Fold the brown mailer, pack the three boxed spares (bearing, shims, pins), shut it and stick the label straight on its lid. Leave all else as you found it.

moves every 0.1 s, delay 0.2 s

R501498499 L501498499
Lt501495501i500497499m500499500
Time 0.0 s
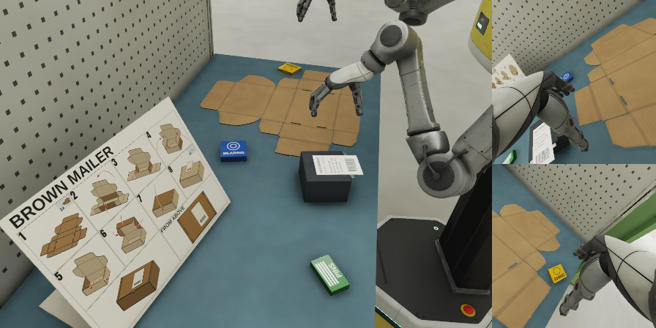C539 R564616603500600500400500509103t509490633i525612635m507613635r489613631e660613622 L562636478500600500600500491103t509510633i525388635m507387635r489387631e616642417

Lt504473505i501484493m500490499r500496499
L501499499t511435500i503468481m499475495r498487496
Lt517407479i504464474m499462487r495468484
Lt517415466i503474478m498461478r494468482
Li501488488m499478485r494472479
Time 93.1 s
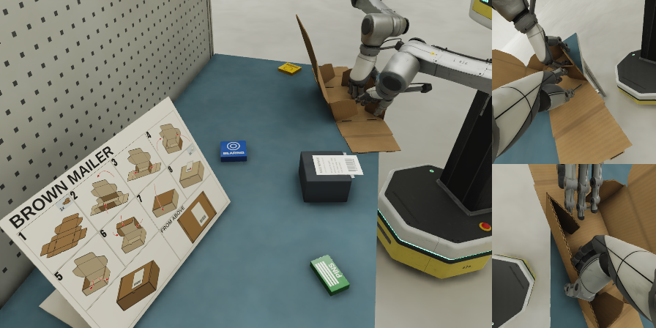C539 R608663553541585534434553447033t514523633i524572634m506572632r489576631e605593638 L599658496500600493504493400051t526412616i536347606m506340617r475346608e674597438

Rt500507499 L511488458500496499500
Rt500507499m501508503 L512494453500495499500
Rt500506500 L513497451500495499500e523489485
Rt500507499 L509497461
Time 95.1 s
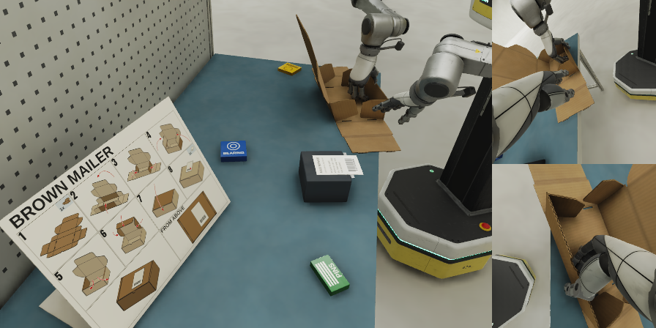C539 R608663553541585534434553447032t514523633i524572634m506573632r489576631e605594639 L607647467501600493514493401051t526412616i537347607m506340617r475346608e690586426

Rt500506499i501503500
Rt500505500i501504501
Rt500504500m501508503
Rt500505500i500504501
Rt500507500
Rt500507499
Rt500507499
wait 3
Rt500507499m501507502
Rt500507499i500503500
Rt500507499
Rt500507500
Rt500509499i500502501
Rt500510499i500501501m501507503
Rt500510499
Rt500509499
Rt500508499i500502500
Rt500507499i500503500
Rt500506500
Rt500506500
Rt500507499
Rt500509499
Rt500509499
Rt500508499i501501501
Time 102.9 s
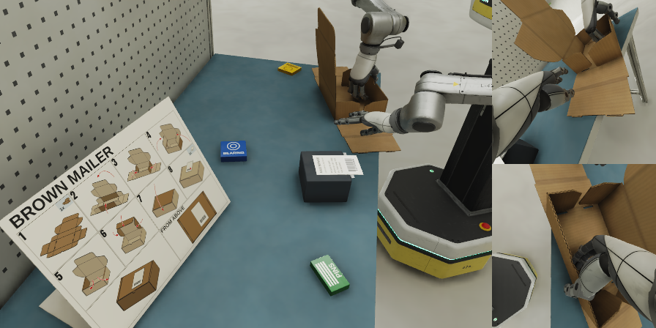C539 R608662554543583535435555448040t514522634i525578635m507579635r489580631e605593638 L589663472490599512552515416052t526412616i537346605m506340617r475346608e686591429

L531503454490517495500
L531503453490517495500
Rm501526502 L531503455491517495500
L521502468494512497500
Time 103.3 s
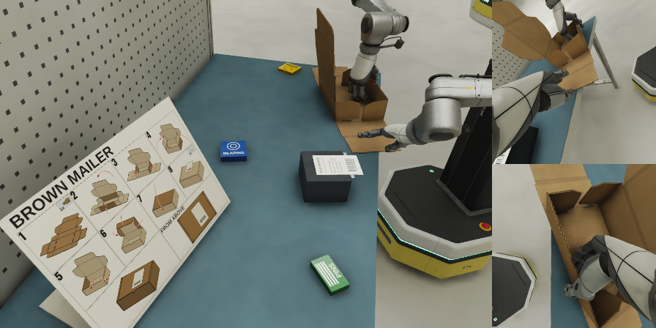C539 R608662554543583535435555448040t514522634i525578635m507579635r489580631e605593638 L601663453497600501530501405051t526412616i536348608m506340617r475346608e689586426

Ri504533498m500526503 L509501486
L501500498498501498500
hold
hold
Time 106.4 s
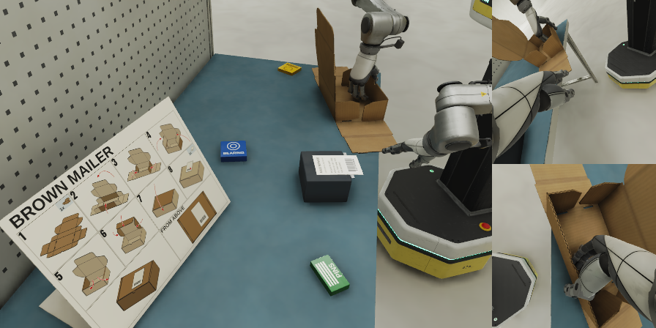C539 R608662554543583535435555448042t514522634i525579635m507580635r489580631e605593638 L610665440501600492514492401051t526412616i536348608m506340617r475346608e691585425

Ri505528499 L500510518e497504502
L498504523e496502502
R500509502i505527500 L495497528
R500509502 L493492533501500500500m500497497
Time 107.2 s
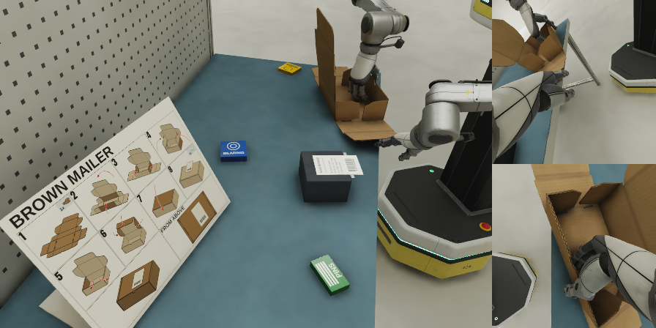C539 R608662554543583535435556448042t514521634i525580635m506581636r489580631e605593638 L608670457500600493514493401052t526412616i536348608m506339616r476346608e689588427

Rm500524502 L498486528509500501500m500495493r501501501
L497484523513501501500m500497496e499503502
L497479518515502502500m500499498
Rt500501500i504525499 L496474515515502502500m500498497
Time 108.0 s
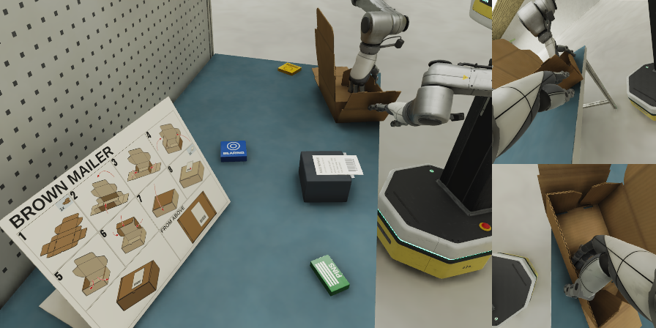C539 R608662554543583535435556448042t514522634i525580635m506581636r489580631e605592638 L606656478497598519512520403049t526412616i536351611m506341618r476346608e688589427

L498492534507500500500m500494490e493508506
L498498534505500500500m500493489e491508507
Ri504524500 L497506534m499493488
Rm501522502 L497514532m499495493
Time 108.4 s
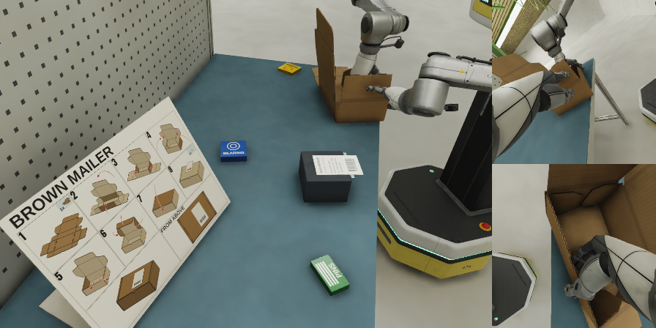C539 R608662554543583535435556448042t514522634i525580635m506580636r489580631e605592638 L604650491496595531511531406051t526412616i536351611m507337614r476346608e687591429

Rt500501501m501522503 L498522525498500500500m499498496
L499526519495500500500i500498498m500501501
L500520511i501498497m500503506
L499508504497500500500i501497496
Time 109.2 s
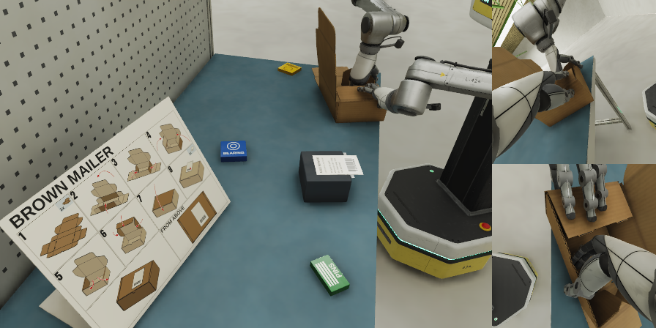C539 R608662554543583535435556448043t514521635i525580635m506580636r489580631e605592638 L603660505497595531511531406054t526411616i536349609m506335610r476346608e681598434

L499504499490501499500t500501500i501497494m500502503
Ri504524500 L498504498487501499500i501497493m500503503
L498504497487501499500i501496492m500503504e487486502
Ri504524499m501520502 L498503497491501499500i500499497m500504504e490490502
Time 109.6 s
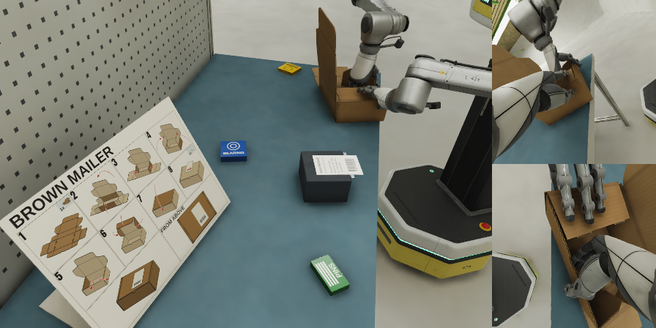C539 R608662554543583535435555448041t514522634i525579636m506581636r489580631e605593638 L603660505497596526510526404054t526411616i536347606m506335611r476346607e680596434

Li499502504
L499502498497500499500i499504507r500502502
Ri503524500m501519503 Lm500503503
Lr500502502
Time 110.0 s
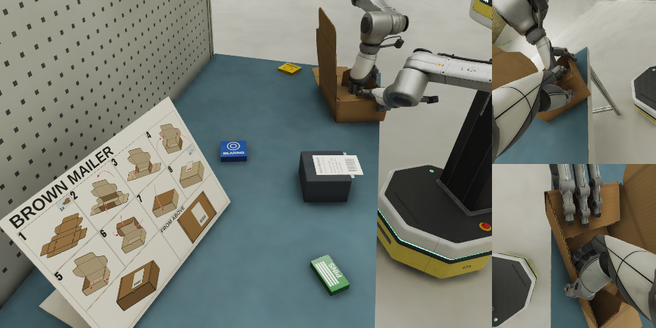C539 R608662554543583535435555448041t514522634i525579635m507581635r489580631e605593638 L602661504498599516509516402056t526412616i537344602m506336612r476345607e678593434

hold
Li500501501m499502502r500501502
hold
Rm500518504 Lr500501501
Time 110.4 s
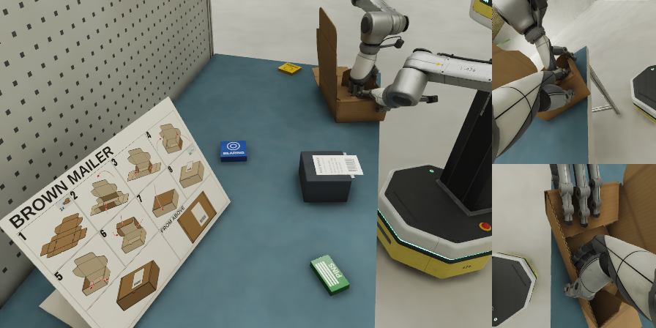C539 R608662554543583535435555448041t514522634i525579635m507581635r489580631e605593638 L602661504498599515509515402054t526412616i536347607m507337613r476346608e677592434

Ri503525500 L500500499498500500500t500499500i500501501r500502502
Ri502525500 Lt501497498i500502503m500503503r500502502
Rt500500499 L500501500498500499500t501496496i499504504m500505505r500503503
Rt500500499m501518503 L500502500497500499500t501496496r501503503
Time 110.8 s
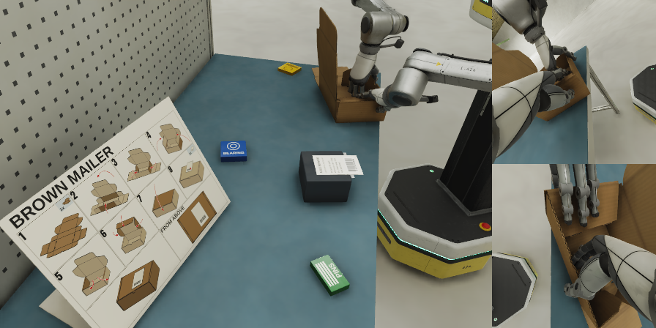C539 R608662554543583535435555448041t514522634i525580635m506581635r489580631e605592638 L602661503498599514509514401053t526412616i536348607m506338615r476347610e677592434

Rt500499500m501517503 Lt501496496i499505505m500506506r501505504
Rt500500501 L499501501497500500500t501495495i500503503m500504503
Rt500500501 Lt501495495i500502502r501502501
L500501501497500499500t501495495i500500499m500499499r501500499
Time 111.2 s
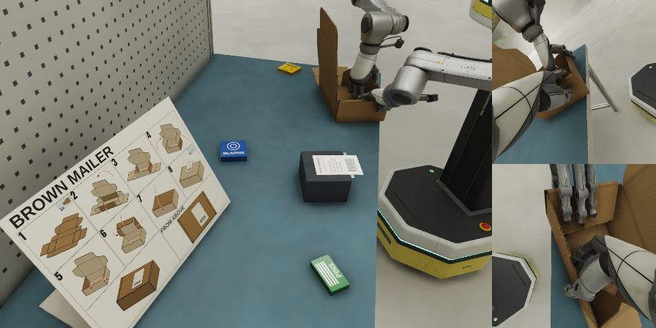C539 R608662554543583535435555447042t514522633i525580635m506581636r489580631e605592638 L602662503498599512509512401045t527409613i535352612m506343619r476350613e677592434

R501509503 L500502501i500501500m500500501r501501500
Rm501516503 L500502501497500499500t501495495i500499500m500499500r500500499
L500502501497500499500i500501502m500502502r500502501
Lt501495494i500501501m500501501r500501500
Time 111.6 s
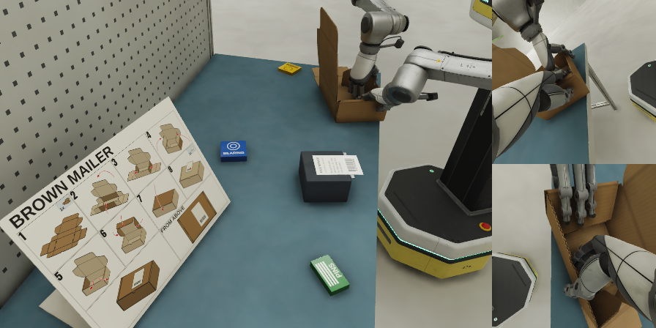C539 R608662554543583535435555447042t514521634i525580635m506581636r489580631e605592638 L602661503498599510509510401043t527409612i535354613m506344621r477351614e676591434

L500503501497499498500t501495495i500502501m500502501r501502501
L500503501496499498500t501495494m500501500r501501500
Rm502515503 Lt501495495m500501500r501502501
L500504501497500498500i499500500m500499500r500501500
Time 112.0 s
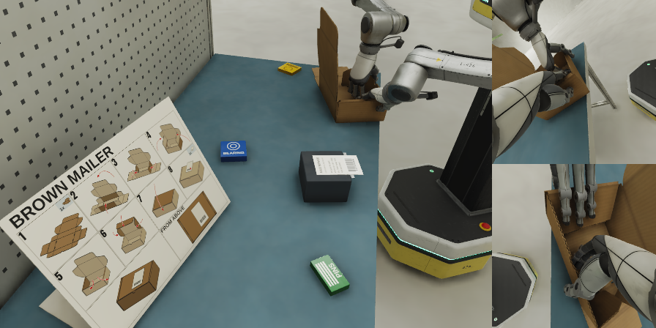C539 R608662554543583535435555447042t514521634i525580635m506581636r489580631e605592638 L602661503498600508509508401042t527408612i536354614m506346622r477352614e676590434

L500504501496500498500i499501501m500501501r500501501
Li499500500m500501500r500501500
L500504501496499498500i500501501m500501501r500502501
Rm502514503 L500504502496499498500t501495495m500499500r500501500
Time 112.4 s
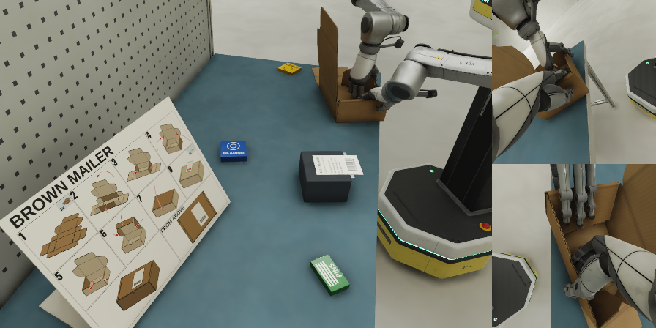C539 R608662554543583535435555448042t514521634i525580635m506581636r489580631e605592638 L602661503498600506509506401042t527408612i535354613m506345622r477351614e675590434

L500503502496500498500m500501501r500502501
L500503502496500498500m500501500r500501500
L500502502495500498500m500502501r500501500
Lm500500499r500500499
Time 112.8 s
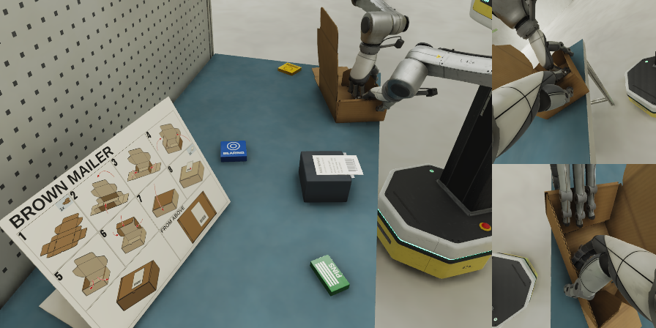C539 R608662554543583535435555448042t514521634i525580635m506581636r489580631e605593638 L602661503498600504509504401042t527408612i535354613m506345622r477351614e675589434

L500501501496499498500t501495495i500502502m500501501r500501500
Rm501514503 L500501501496499498500i500501501m500500501r500499499
Rt500502500 L500500502i500502501m500501501r499500499
Rt500502500m501513503 L500499502497500499500i500501501m500501500r499499499
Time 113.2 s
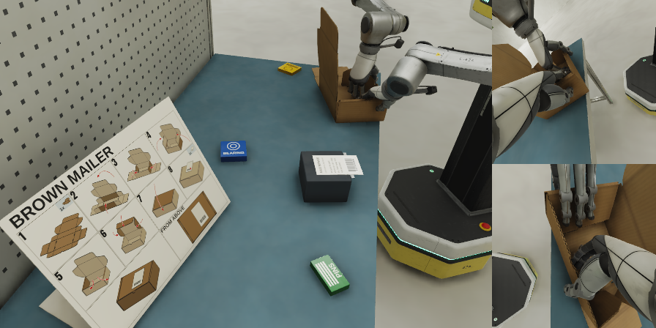C539 R608662554543583535435555448042t514521634i525579635m507580636r489580631e605593638 L602661503499600501509502400042t527408612i535354614m506346621r477351614e674588435

Rt500502499 L500498502497500499500m500501501r499500499
L500497503m499500500r500499498
L500496503i499502502m500502501
L500496503t501495495i499503502m500502501r500499499
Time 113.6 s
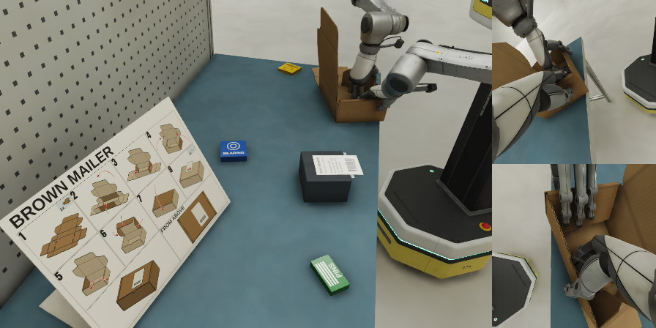C539 R608662554543583535435555448041t514522634i525579635m506580636r489580631e605593638 L602660503499600499509499400042t527408612i535354614m506346621r476351614e674588435

L500496503i499509507m500512508
Rt500500501 L499496504i499510507m500513509r500499498
L499496503i499511508m500513509r501503502
Li498510506m500513508
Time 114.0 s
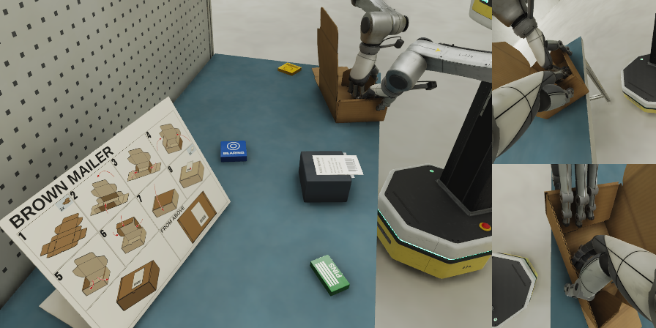C539 R608662554543583535435555447041t514523633i525579635m506580636r489580631e605593638 L602659503500600498509498400041t527410614i534356616m506348623r477353615e673587435

Lt502493493i498511506m500512506r500501500
Ri502526499m502513502 Li499510505m500511505r500500499
Lt502493493i499511505m500510504r500501500
Rm502512502 Lt502493493i499511505m500511504r500502500
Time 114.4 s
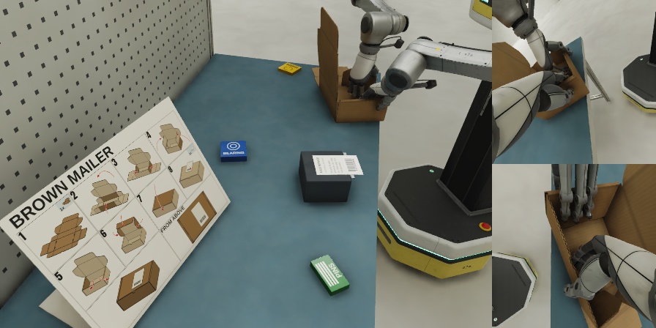C539 R608662554543583535435555447042t514521634i525579635m506580636r489580631e605592638 L602659504500600497509497400030t527411615i533368624m506362633r478359621e673587435

Lt502493493i498510504m500511504r500501500
Rt500501499 Lt502493494i498510504m500510503r500502500
Lt502493494i498510503m500510503r500502500
Rt500501499m502512503 L500498501i498510503m500510503r500502500
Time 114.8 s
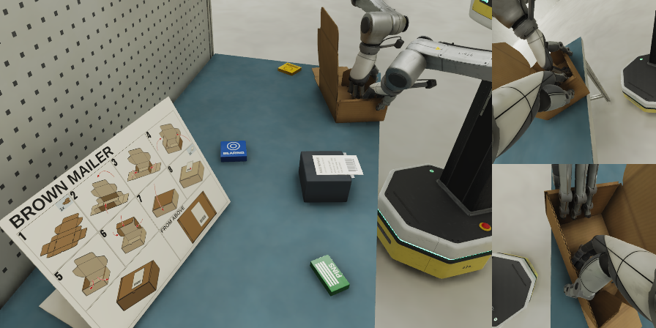C539 R608662554543583535435555448042t514521634i525580635m507580635r489580631e605593638 L602659504500600497509497400021t526412616i532377628m506372637r478363624e673587435

Rt500501500i501526500 L500496500t502493494i498510503m500510502r501501499
L499496500i498510503m500509502r501501499
Rt500503500i500506501m500503501r500497500 Lt502493494i499510503m500509502r501501499
Rt500506499i500499500m500499500r500495500 Li499509502m500509502r500501499
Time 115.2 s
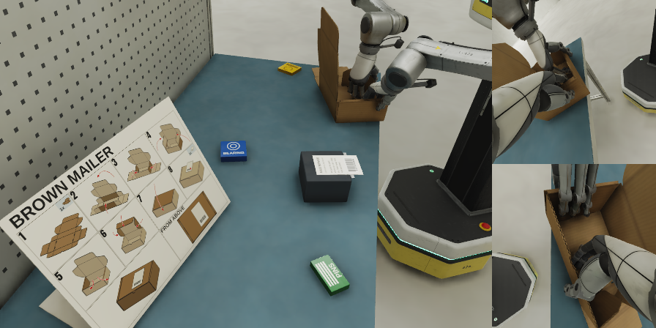C539 R608662554543583535435555448041t514522633i525579635m507580635r489580631e605593638 L602658504500600497509497400016t526414617i531383630m506380639r478368627e673586435

Rt500505500i500498500 Lt502493494i499509502r500501499
Rr500497500 Li499509502m500508501r500501499
Rt500505500 Li498509502r500501498
Rt500505500 Lm500508501
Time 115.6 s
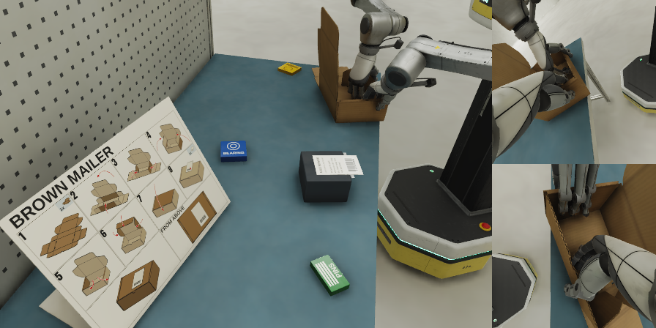C539 R608663553542584535435555447039t514522634i525577635m506577634r489576631e605593638 L602658504500600497508497400013t526414618i531386631m506384640r479371629e673586435

Rt500504500i500502501 Li498509502r500504500
Rt500503500i500503501 Li498511502m500510502r501508503
Rt500502500m500503501 Lr501511504
L500495499r501510503
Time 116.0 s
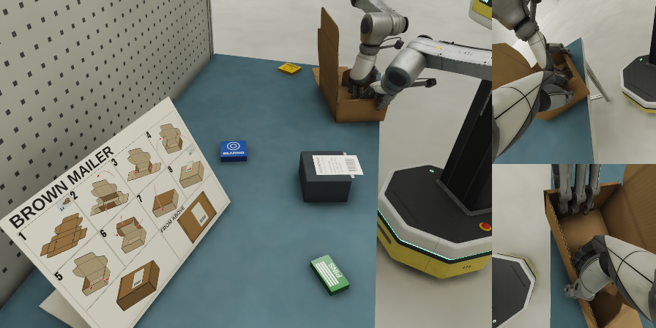C539 R608663553542584535435555447039t514521634i525576635m506577634r489575631e605593638 L602658504500600497509497400011t526414618i531387631m506385640r479373628e673586435

L500494499i498511502r501510502
L499494499r501511503
Rt500503500i500504501 Li499511502r501512502
Li499511502m500509501r501511502
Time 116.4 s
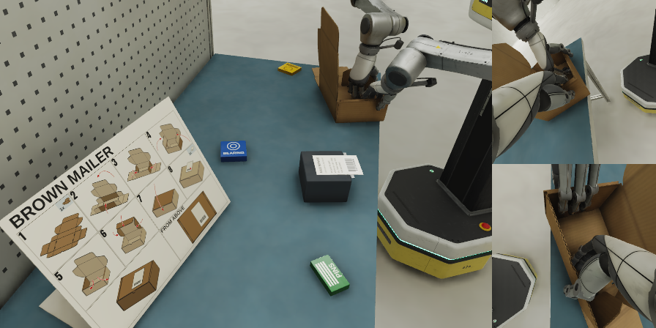C539 R608663553542584535435555447040t513519634i525575635m506577634r489575631e605593638 L602658504500600497509497400011t526414618i530388631m506386640r481386632e673586435

Lt502493494i499511501
Li499511501r501510502
Li499512501m500508501
Lt502493494i499512502m500509501
Li499512502
Rt500502500 Lm500508501
L500501498r502509501
L500506498i499512501
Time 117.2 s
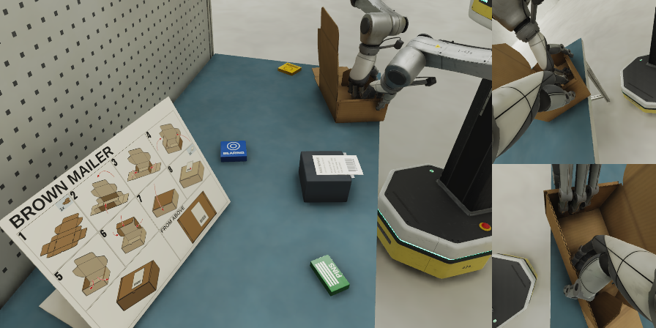C539 R608663553542584535435555447040t513519634i525576635m506577634r489575631e605593638 L602658505500600497508497400010t525416619i530391632m506389641r481390633e673586435

L500510498m500508501r501509501
L500515498i498512501r501509502
L500518499t502492493
L500520500i499510502m500511501r501511502
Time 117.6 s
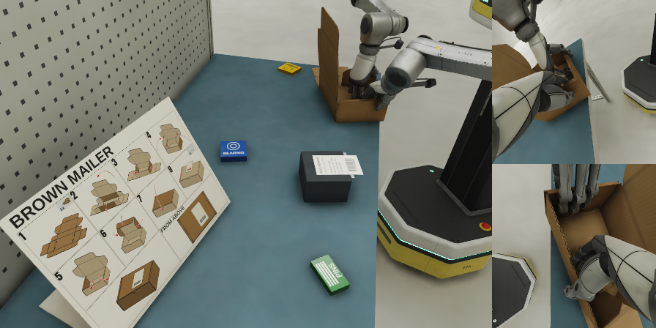C539 R608663553542584535435555447041t513519634i524576635m506577634r489575631e605593638 L602658505499600499508499400009t525416619i530391632m506389641r481391633e673587435

L500519500
L501519500t502491492
L501519500
hold
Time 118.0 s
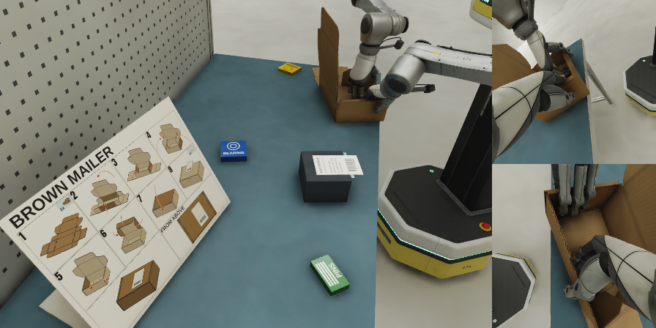C539 R608663553542584535435555447041t513519634i524576635m506577634r489575631e605593638 L602661505499600502508502400009t525416619i530391631m506390641r482391633e673589436

Lt503489491
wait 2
L501520500
L501522501
hold
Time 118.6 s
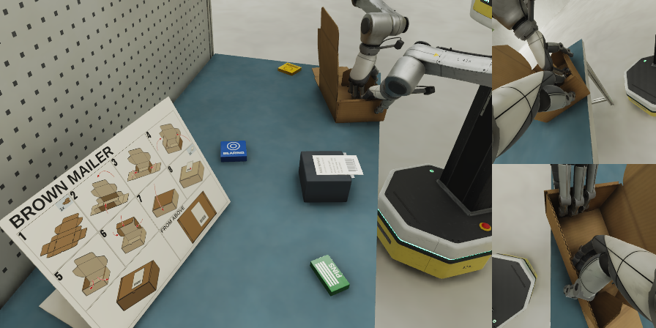C539 R608663553542584535435555447040t513520634i524576635m506577634r489575631e605593638 L602661505498600503508503400009t525417619i530391631m506391641r482392633e673590436

L501522501t503489491
Lt503489491
hold
Lt503489491
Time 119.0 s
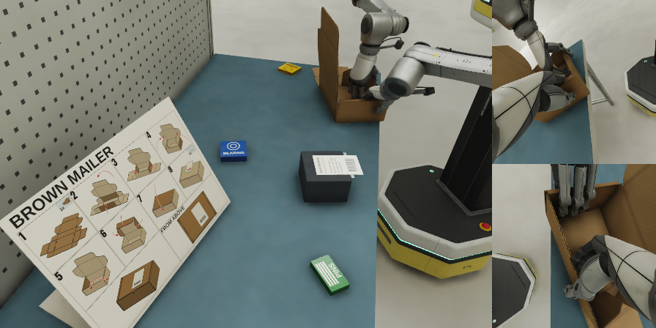C539 R608663553542584535435555447040t513520634i524576635m506577634r489575631e605593638 L602662506498600504507504400009t525417619i530392631m506391641r482392633e673591436

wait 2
L502518500
L502514499t503489491
L502510498
L502507497
L501506497
L501507498
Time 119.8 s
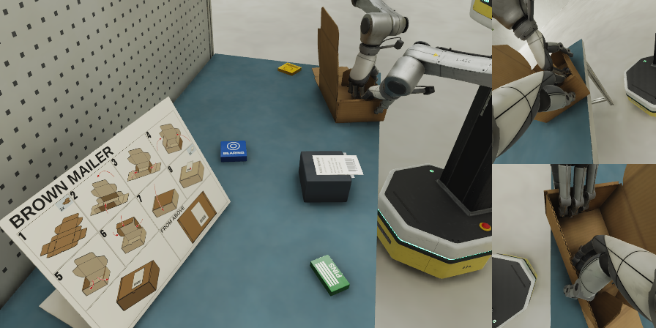C539 R608663553542584535435555447040t513519634i524575635m506577634r489575631e605593638 L602661506499600503508503400010t525418620i530392631m506391641r482392633e673590436

Lt503490491
hold
hold
R502504505i500505500m500504501r500502500 Lt503489490
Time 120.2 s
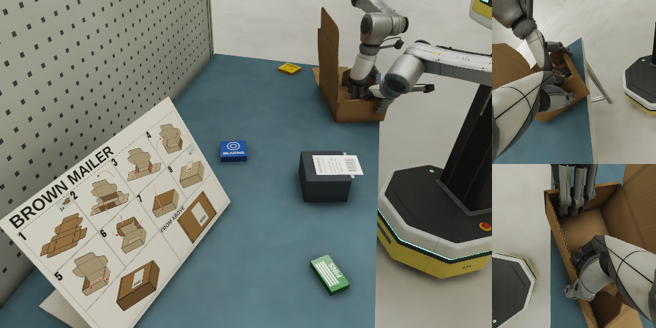C539 R608663553542584535435555447040t513519634i524575635m506577634r489575631e605593638 L602661505499600500508501400010t525418620i530392631m506391641r482392633e673590436

R502501505r500504500 Lt503488490
R502498505502499497500t500498500i500508500m500507501r500509500
R503494505t500499500i500504501m500503501r500505500
R503489504t499496500i500507501m500506501r500506500
R502485502t500499500i500503501m500502501r500502500
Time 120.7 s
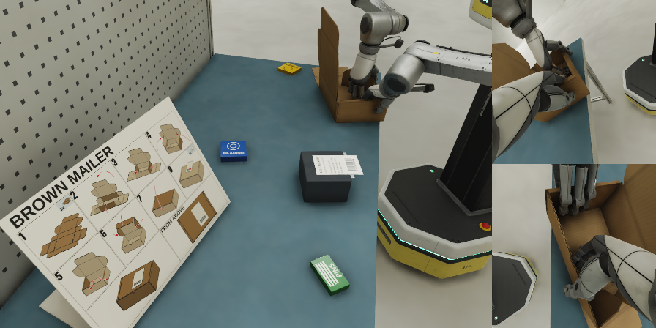C539 R608662554543583536436556447045t513520634i525580635m506581635r489581631e605592639 L602661505499600500508500400010t525418620i530392631m506391641r482392633e673589436

R502481501t499496500i500504500m500504500r500505500 Lt503489491
R502477501500500500500t499494500i500505500m500505500r500507500
R502468502498500503500r500506500
R503460502495500506500i500503500m500503500
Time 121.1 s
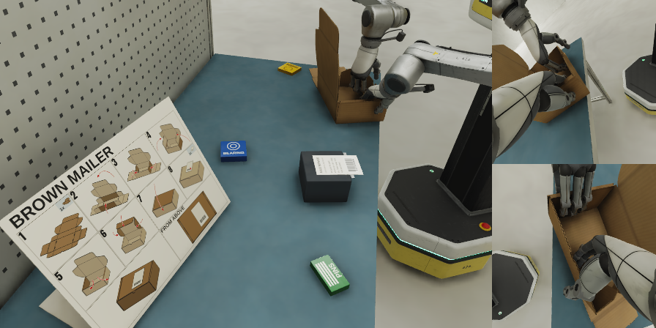C539 R609656555544582536437557448053t513516634i525586636m506586635r489586631e604590640 L602661505499600500508500400010t525418620i530392631m506391641r482393633e673589435

R503456504494500508500
R502457506493500508500m500501500
R498464513492497508500t500499500i500501500m500501500r500501500
R495473521492495508500m500502500
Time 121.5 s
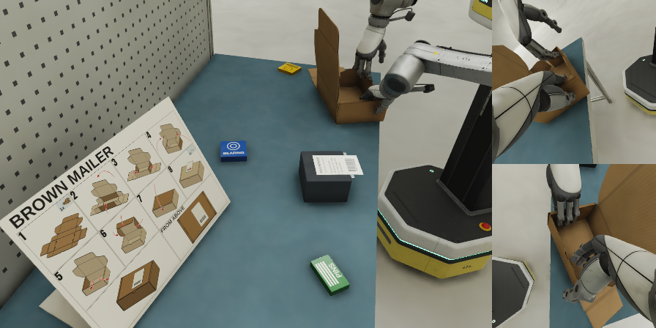C539 R610640556536588530432547444062t512512634i525590636m507590635r489591631e603582644 L602661505499600500509500400010t525418620i530392631m505391641r481393633e673589435

R490484533491492508500t500498500i500502500m500502500r500502500
R486493542490490508500e524497560
R483497547490489509500t500497500i500503500m500503500r500503500e531496566
R483499548490489509500i500501500m500502500r500502500e537495565 Le496501503
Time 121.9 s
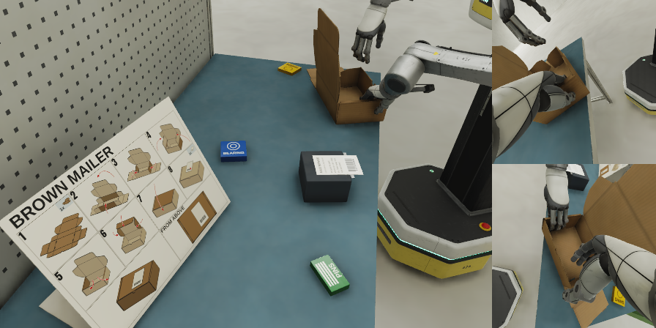C539 R606631565523595521432531433065t512511634i525592636m507592635r489592631e606577658 L602661505499600500509500400010t525418620i530392631m505391641r481394634e673589435

R483500548489489509500t499497500i500503500m500503500r500503500e543493563
R482501547489489509500
R481507545491491508500t499497500i500503500m500503500r500503500
R480514541492494507500
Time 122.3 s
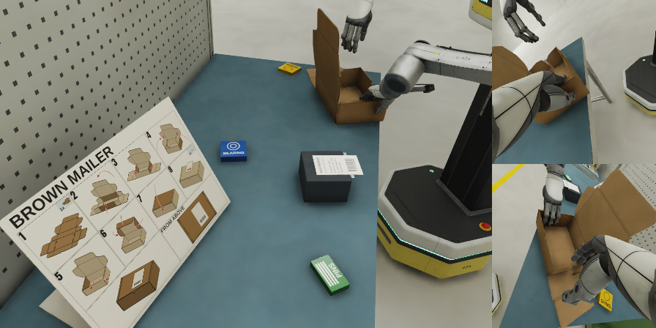C539 R598630584508599508442511420070t512508634i525594636m507594635r489595631e620574685 L602661505499600500509500400010t525418620i530392631m505392641r481394634e673588435

R478523536493497505500t499496500i500503500m500503500r500503500
R477530533494500504500
R476534530495501504500t500497500i500503500m500503500r500503500
R476536529495502503500t500498500i500503500m500503500r500503500
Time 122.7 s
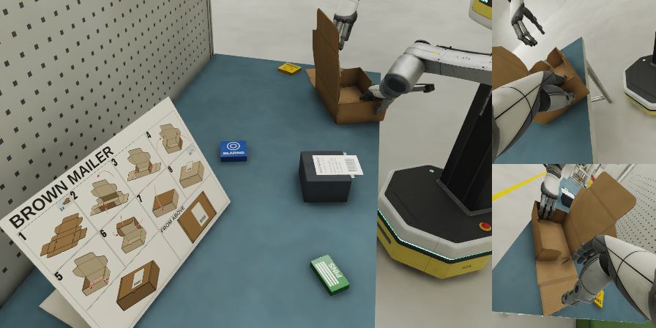C539 R589637600498600497448497415077t511504634i525598636m507597635r489598631e636570702 L602661505499600500509500400010t525418620i530392631m505392641r481394634e673589435

R475536528495503503500t500497500i500503500m500503500r500503500
R477535527496503503500
R485523518497502503500
R494509507m500501500r500501500
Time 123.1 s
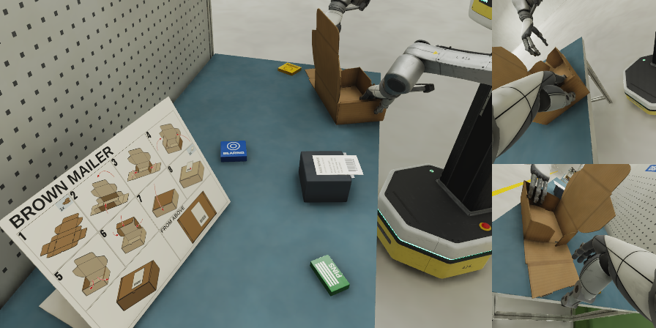C539 R578652612494599490446488417084t510501634i525601636m507601635r489601631e642575706 L602661505499600500509500400010t525418620i530392631m505392641r481394634e673589435

hold
hold
hold
hold
